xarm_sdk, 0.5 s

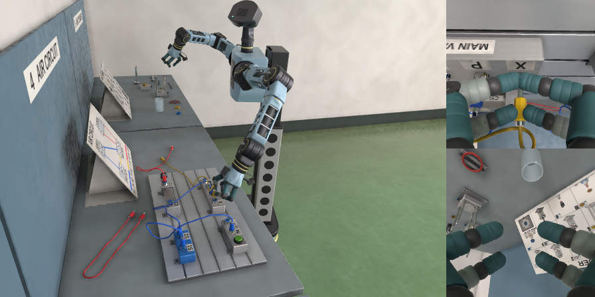R 487 -327 1115, 43 -25 -87, 52 86 0, 29, tips 19 -23 109, 19 23 109, -19 23 109, -19 -23 109. L 207 737 887, 53 15 -84, -26 97 0, 0, tips 19 3 110, 19 -6 110, -19 -10 107, -19 10 107. Base. Camera 255 1720 1586, -5 -89 -45, -100 4 4
right.set_servo_cartesian([487.5, -327.1, 1114.7, 179.8, 29.8, 148.8])
right.set_gripper_position(224)
right.move_thumb(18.6, -22.8, 109.0)
right.move_index(18.6, 22.8, 108.9)
right.move_middle(-18.6, 22.9, 109.3)
right.move_ring(-18.6, -23.3, 109.4)
left.set_servo_cartesian([207.4, 737.0, 887.0, 179.7, 33.3, -165.2])
left.set_gripper_position(0)
left.move_thumb(18.6, 3.4, 109.6)
left.move_index(18.6, -6.0, 110.4)
left.move_middle(-18.6, -10.5, 107.4)
left.move_ring(-18.6, 10.0, 107.2)
base.move(0.0, 0.0, 0.0)

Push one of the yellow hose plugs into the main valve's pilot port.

right.set_servo_cartesian([487.5, -327.1, 1114.6, 179.9, 29.8, 148.9])
right.set_gripper_position(222)
right.move_thumb(18.6, -22.8, 108.9)
right.move_index(18.6, 22.7, 108.7)
right.move_ring(-18.6, -23.4, 109.3)
left.set_servo_cartesian([207.1, 736.5, 888.4, 179.6, 33.2, -165.2])
left.move_thumb(18.6, -8.0, 99.6)
left.move_index(18.6, 11.5, 94.2)
left.move_middle(-18.6, 2.4, 97.0)
left.move_ring(-18.6, -2.3, 97.1)
base.move(-0.1, -0.1, 0.0)
